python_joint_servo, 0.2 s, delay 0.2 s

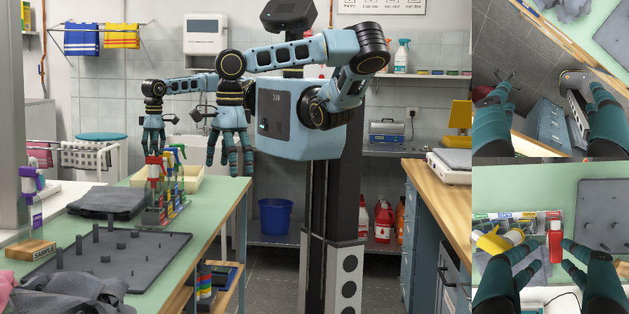R joints 58 106 -60 119 -83 85 140, 336 -457 265, 0 0 -100, 59 81 0, 31, tips 18 -25 131, 19 23 131, -19 25 132, -19 -21 131. L joints -14 126 14 105 -56 80 -69, 429 368 362, 0 0 -100, 0 -100 0, 112, tips 19 66 131, 19 -66 131, -19 -66 131, -19 66 131. Torso joints 838. Base. Camera 982 1557 599, -43 -89 -16, -90 43 2
right.servo_j([1.018, 1.857, -1.047, 2.076, -1.445, 1.487, 2.451])
right.gripper.move(0.031)
right.move_thumb(0.018, -0.025, 0.131)
right.move_index(0.019, 0.023, 0.131)
right.move_middle(-0.019, 0.025, 0.132)
right.move_ring(-0.019, -0.021, 0.131)
left.servo_j([-0.238, 2.200, 0.251, 1.831, -0.983, 1.390, -1.208])
left.gripper.move(0.112)
left.move_thumb(0.019, 0.066, 0.131)
left.move_index(0.019, -0.066, 0.131)
left.move_middle(-0.019, -0.066, 0.131)
left.move_ring(-0.019, 0.066, 0.131)
torso.move(0.838)
base.move(0.000, 0.000, 0.000)

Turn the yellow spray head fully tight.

right.servo_j([1.061, 2.031, -1.125, 2.003, -1.376, 1.464, 1.641])
right.gripper.move(0.065)
right.move_thumb(0.018, -0.041, 0.131)
right.move_index(0.019, 0.041, 0.131)
right.move_middle(-0.019, 0.040, 0.131)
right.move_ring(-0.019, -0.040, 0.131)
left.servo_j([-0.242, 2.201, 0.252, 1.829, -0.983, 1.388, -1.209])
